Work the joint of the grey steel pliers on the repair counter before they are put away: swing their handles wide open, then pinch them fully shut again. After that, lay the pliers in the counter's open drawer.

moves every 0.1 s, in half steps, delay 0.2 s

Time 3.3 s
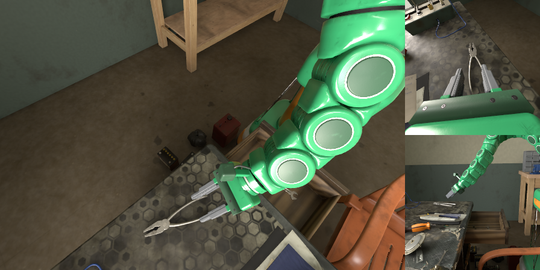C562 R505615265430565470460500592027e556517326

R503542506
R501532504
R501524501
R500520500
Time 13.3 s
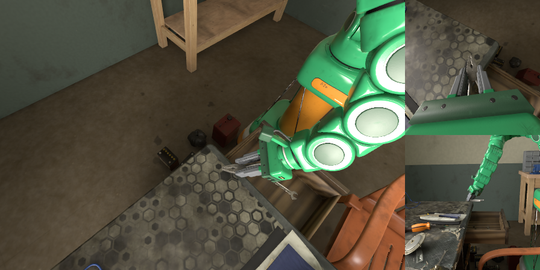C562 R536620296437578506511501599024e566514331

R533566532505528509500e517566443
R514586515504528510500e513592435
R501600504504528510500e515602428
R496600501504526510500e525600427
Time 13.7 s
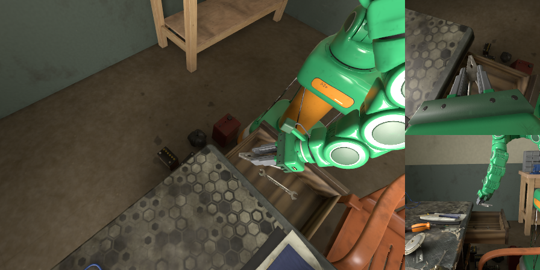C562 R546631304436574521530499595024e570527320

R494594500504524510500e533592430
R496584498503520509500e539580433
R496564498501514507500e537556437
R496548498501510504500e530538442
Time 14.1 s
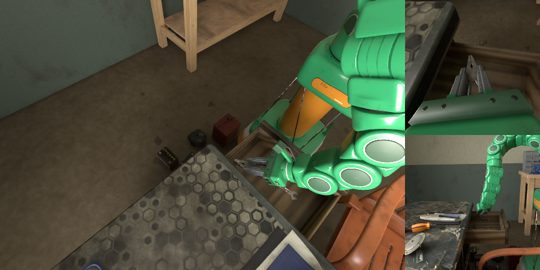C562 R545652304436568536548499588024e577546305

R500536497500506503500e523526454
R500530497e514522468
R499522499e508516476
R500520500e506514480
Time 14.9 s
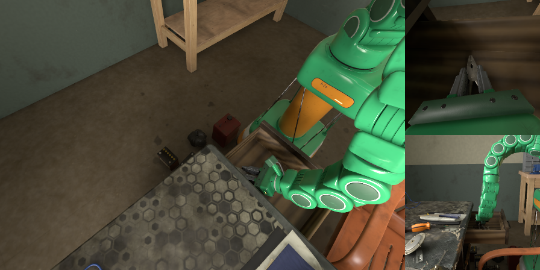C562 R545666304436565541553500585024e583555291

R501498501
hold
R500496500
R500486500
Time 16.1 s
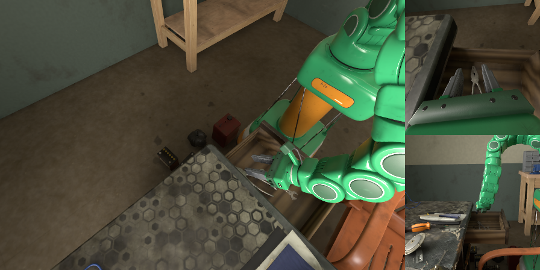C562 R549637303436566539553501585043e579531303

R528414495e524432513
R521438496e525446501
R514460498
R508482500
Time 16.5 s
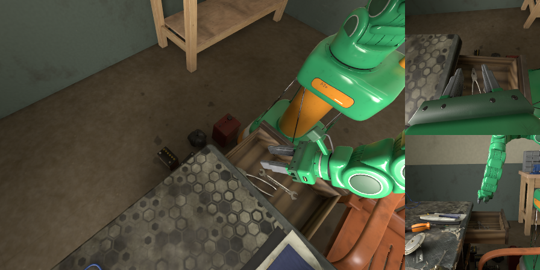C562 R554620302436566539553501585043e583517308

hold
R499498501
hold
hold
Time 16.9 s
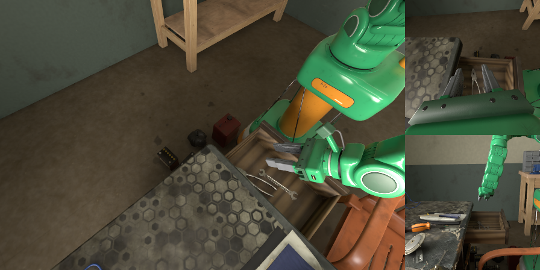C562 R555617302436566540553500585043e584515308

hold
hold
hold
hold
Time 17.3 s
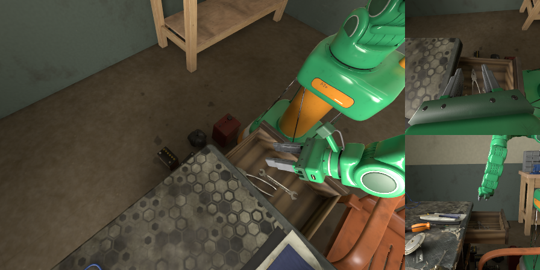C562 R555617302436566540553500585043e584515308

hold
hold
hold
hold
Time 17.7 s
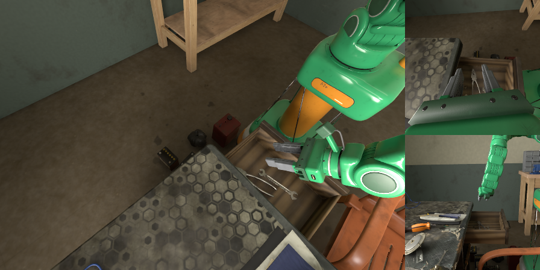C562 R555617302436566540553500585043e584515308

done
